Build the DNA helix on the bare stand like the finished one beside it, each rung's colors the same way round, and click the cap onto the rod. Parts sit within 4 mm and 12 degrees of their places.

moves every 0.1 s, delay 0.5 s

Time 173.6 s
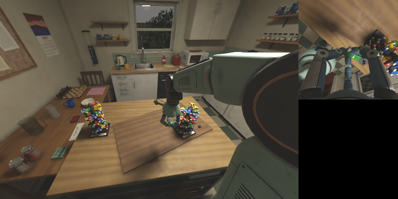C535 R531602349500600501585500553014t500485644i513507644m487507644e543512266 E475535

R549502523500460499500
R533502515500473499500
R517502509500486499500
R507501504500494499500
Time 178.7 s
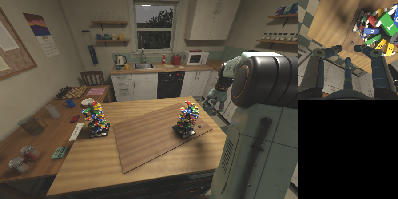C535 R602608373500600500466500594035t500474647i522513646m478512646e564525300 E475535

R472552520501492499500
R477548514501495499500
R487533507501497500500
R495519503
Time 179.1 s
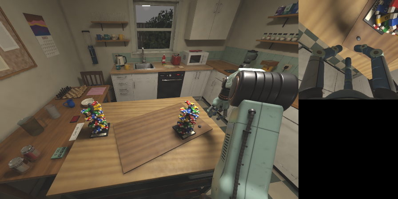C535 R615630382499600499451500587035t500474647i522513646m478513646e573537314 E475535

R499507500
hold
hold
R499503501
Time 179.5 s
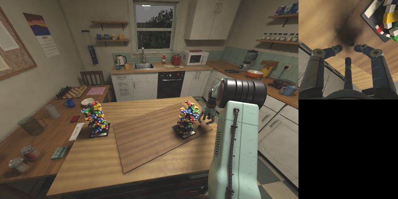C535 R606651390500600500442500582035t500474647i522513646m478513646e572545322 E475535

R499507502
R498513502
R499517501t500506500i495497500m504498500
R499515500t500512500i490494500m510495500
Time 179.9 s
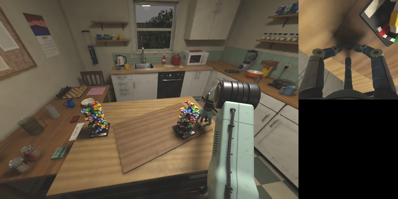C535 R605654390500600501442500581035t500474647i522513646m478513646e572546323 E475535

R500510500t500506500i495497500m505497500
Rt500507497i491495496m509495496
Rt500514492i482490489m518490489
Rt500521488i475485482m525486483
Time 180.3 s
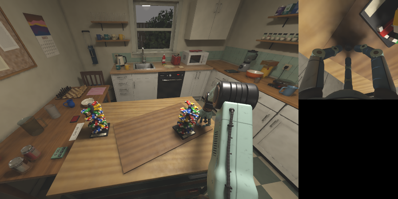C535 R605658391500600500442500581035t500475647i522513646m478512646e573548325 E475535

Rt500522487i473484480m527484481
Rt500522487i472484480m528484480
hold
R500496500
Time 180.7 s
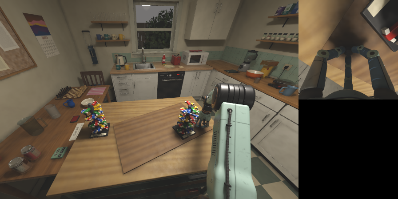C535 R605662391500600500442500581018t500484646i515508646m485509645e573549326 E475535

R500490500
R500476500
R500462500
R500451499
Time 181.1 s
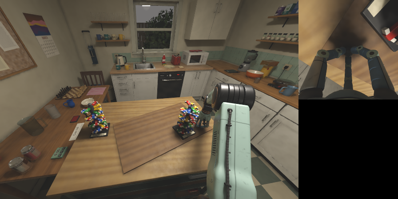C535 R605662391500600501442500581015t500485645i514507645m486508645e573549326 E475535

R499446499
R499442499
R499443499
R496443499
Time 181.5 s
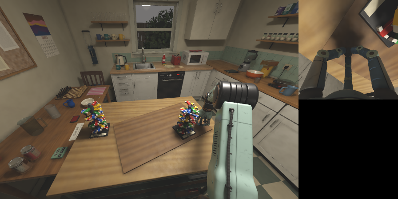C535 R605652391500600501442499581015t500485645i514507645m486508645e571545322 E475535

R490443497
R476444494
R462447490
R451455488
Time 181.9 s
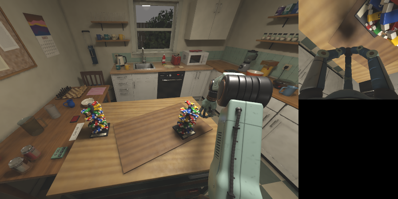C535 R604627391500600501441499581015t500485645i514507645m486508645e568537315 E475535

R447463487
R450478487499501500500
R456491489
R469497493
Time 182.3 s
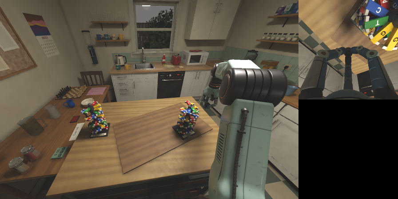C535 R595603388500600501441499581015t500485645i514507645m486508645e562529307 E475535

R484500497
R494501499
hold
hold
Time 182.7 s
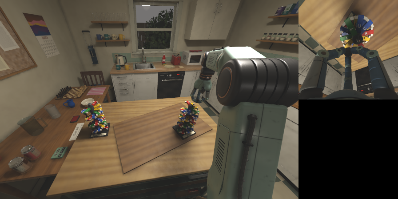C535 R573592383501600501442500582015t500485645i514507645m486508645e552522298 E475535

hold
hold
R501500500
hold
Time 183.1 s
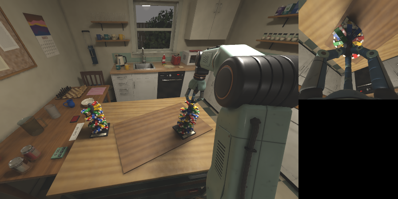C535 R569592382500600500442500582015t500485645i514507645m486508645e551521296 E475535

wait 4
R499502500
R499504499
R500507499
R500508500
R500509501
R500508500
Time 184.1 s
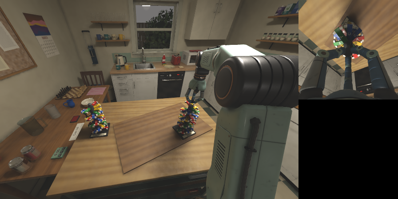C535 R569592382500600500442500582015t500485645i514507645m486508645e551521296 E475535

R500506500
R500504501
hold
hold
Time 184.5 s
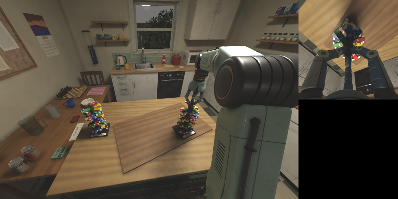C535 R569595381500600500442500582015t500485645i514507645m486508645e551521297 E475535

Rt500517491i479489486m521487486
Rt500506497i492496496m508495496
Rt500499500i501500500m499500500
Rt500497500i502501500m498502500
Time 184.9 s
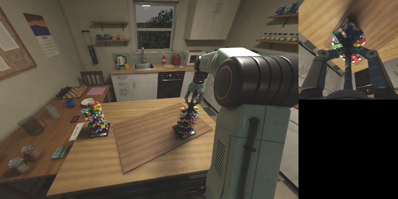C535 R569597382500600500442500582015t500485645i513507645m486508645e551521297 E475535

Rt500496500i503502500m497502500
R500501500
Rm499501500
Rt500498501i502502501m499501501
Rt500497501i503502501m498501501
R500497500m498501501
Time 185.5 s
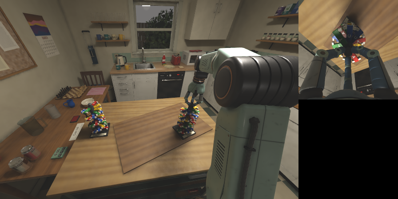C535 R569597382500600500442500582020t500482645i516508645m484509645e551522297 E475535

R500493500m498501501
R500490500t500499500
R500489500t500501500m500500501
R500490500t500505498i494496497m507496497
R500492500t500503500i497499500m503499500
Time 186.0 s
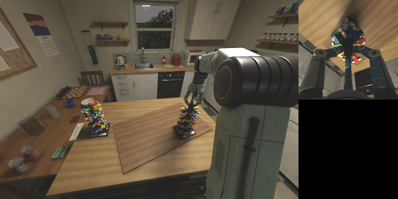C535 R569597381500600500442500582028t500478646i519511646m481511646e551521297 E475535

Rt500505498i493496497m508496496
Rt500500501i501501502m499501501
Rt500504499i495497498m506497498
Rt500501501i500500502m500500502
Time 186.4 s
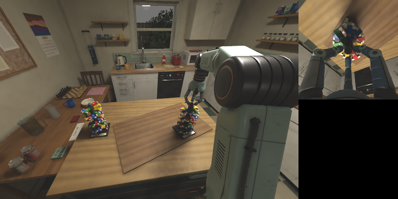C535 R569593381500600500442500582029t500477646i520511646m480511647e551521296 E475535

Rt500502501i498499501m501499501
Rt500502502m501499502
Rt500503501i497498501m503498501
Rt500505500i496498500m504498500
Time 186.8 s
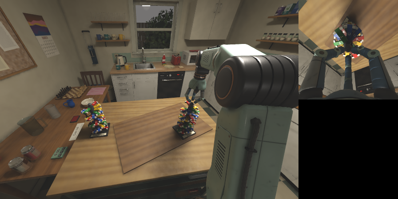C535 R569591381500600500442500582020t500481645i515509645m485509645e551521296 E475535

Rt500506500i496498500m505497500
Rt500506500i495497500m505497500
Rt500505500m504497500
Rt500506500i496497500m505497500
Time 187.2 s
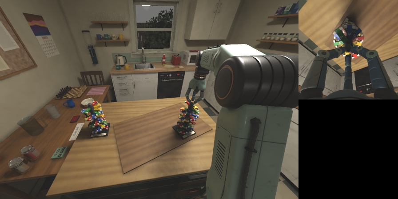C535 R569591381500600500442500582014t500485647i513508646m488507647e551521296 E475535

Ri495497500
R500501500t500505498i494497497m506496497
R500503500t500506497i493496497m507496496
R500507500i495497497m506496497
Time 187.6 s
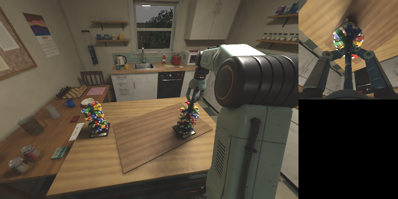C535 R569591381500600500442500582002t500492647i508505647m493504647e551521296 E475535

R500509500i494496496m507496496
R500512500t500506497
R500516500i493496496
R500517499t500509496i490495495m510494495
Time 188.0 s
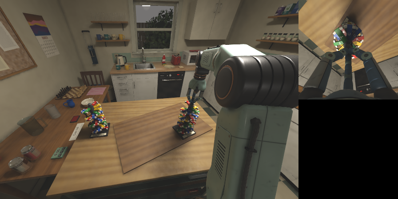C535 R569592381500600500442500582000t500493648i507504648m494504648e551521296 E475535

R500517499
R500518500
Rt500508496
hold
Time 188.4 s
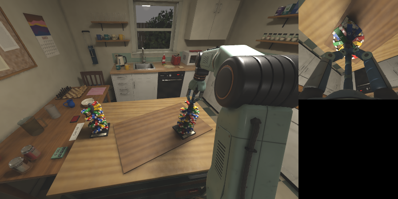C535 R569593382501600502442499582000t500493648i507504647m494504646e551521296 E475535

hold
R500514500
R500511500
R500505500
R500500500
R500497500t500505497i493496496m507496497
R500496500t500499498i499499498m500499498
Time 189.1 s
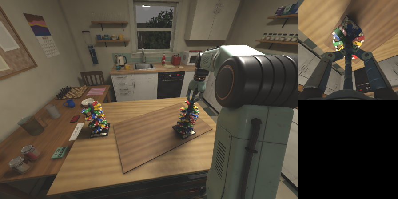C535 R569593382501600502442499582000t500494647i507504647m494504646e551521296 E475535

Rt500487499i510506499m489506499
R500499500t500487499i511506499m488506499
hold
hold
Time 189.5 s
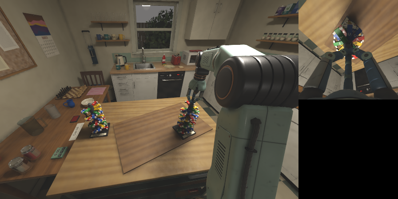C535 R569592381500600500442500582000t500494648i507504647m494504648e551521296 E475535

hold
R500501500t500496500i504502500m496502500
R500504500m497502500
R500507500
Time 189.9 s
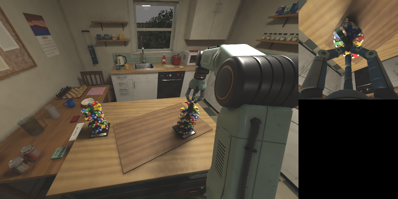C535 R569591381500600500442500582021t500481646i516509646m484509646e551521296 E475535

R500510500
R500512500
R500511500
R500508500
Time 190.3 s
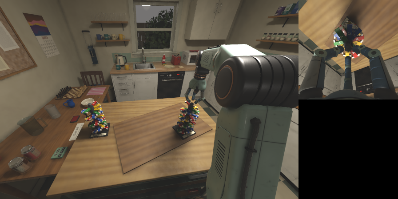C535 R569592382500600500442500582029t500477646i520511646m480511646e551521296 E475535

R500504500
hold
hold
Rt500510500i491495500m508495500
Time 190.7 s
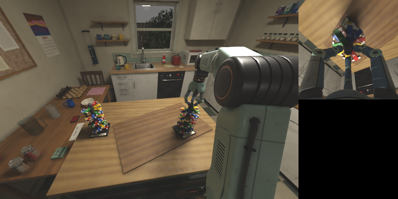C535 R569596381500600500442500582032t500476646i521512646m479512646e551521297 E475535

Rt500502499i497499499m503499499
Rt500503500i497499500m503499500
Ri496498500m504498500
Rt500499501i497498501m503498501
Ri496498500m504498500
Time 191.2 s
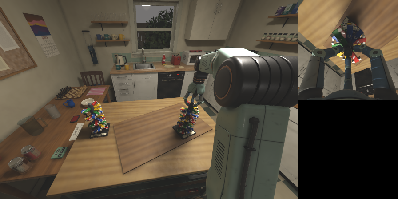C535 R569597381500600500442500582031t500476646i521512646m480511646e551521297 E475535

Rt500502499i498499498m503498498
Ri498499498
hold
hold
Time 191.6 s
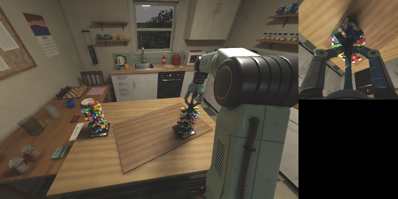C535 R569597381500600500442500582021t500481646i515509647m485509647e551521297 E475535

hold
R500499500
R500498500
R500498499
R500498499
hold
Rm503499499
hold
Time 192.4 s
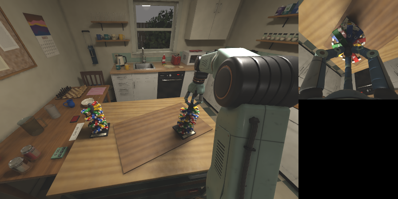C535 R569597382500600500442500582019t500481646i515509646m485509646e551521297 E475535

hold
R500498500
R500496500
R500494500
R500493500
R500493499m502498499
R500493499t500501500i499499500
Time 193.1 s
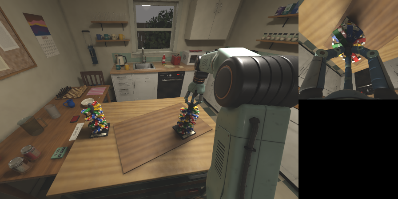C535 R569597381500600500442500582020t500481646i515509646m485509647e551521297 E475535

R500494500
R500497501t500503501i499499501m501500501
R500499500
Rt500499500i499500500m501500500
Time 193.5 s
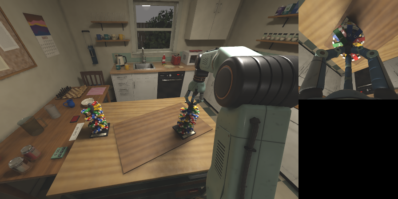C535 R569594381500600500442500582016t500482646i513508645m487508646e551521296 E475535

Rt500501499i497498499m503498499
Ri499499499m502499499
Rt500503499i498499499m502498499
Rt500502500
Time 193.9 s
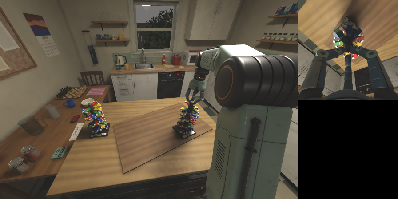C535 R569592381500600500442500582014t500484646i513507646m488507646e551521296 E475535

hold
hold
hold
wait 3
Rt500499501i502501501m498502501
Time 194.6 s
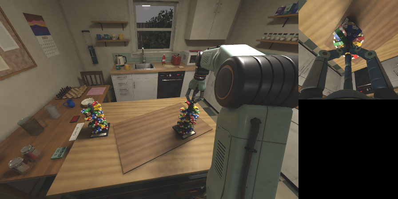C535 R569592381500600500442500582011t500486646i511507646m489507646e551521296 E475535

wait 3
R500497500t500488500i511507501m488506501
R500492500t500479500i519511501m481511501
R499485496
R498480489
R495483475
R492489462
R491495454
R491498452
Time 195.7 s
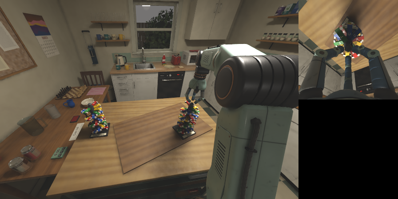C535 R569590381500600500442500582040t500471647i524514647m476514647e550521295 E475535

R491500453
R491500458
R493500470
R496500483
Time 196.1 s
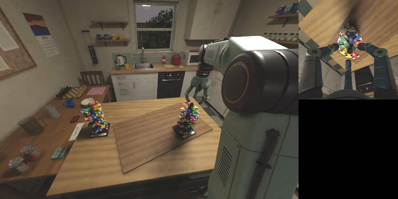C535 R567584369500600501442500582054t500465647i530518647m470518647e547515280 E475535

R499501494
hold
hold
hold
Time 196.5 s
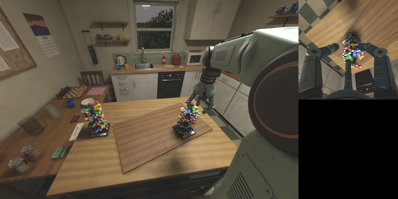C535 R563583350500600501442500582054t500465647i531518647m470518647e543512263 E475535

hold
hold
hold
hold
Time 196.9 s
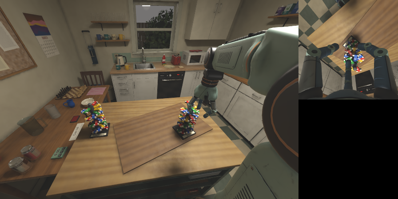C535 R562584347500600500442500582054t500465647i531518647m470518647e543512262 E475535

hold
hold
hold
hold
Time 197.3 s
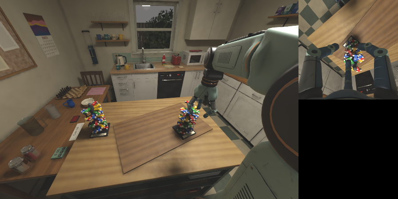C535 R562584347500600500442500582054t500465647i531518647m470518647e543512262 E475535

hold
hold
hold
hold
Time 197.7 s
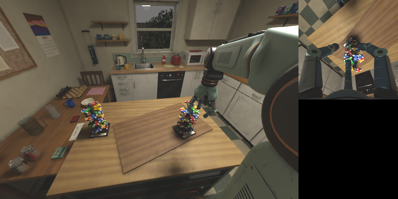C535 R562584347500600500442500582054t500465647i531518647m470518647e543512262 E475535

done
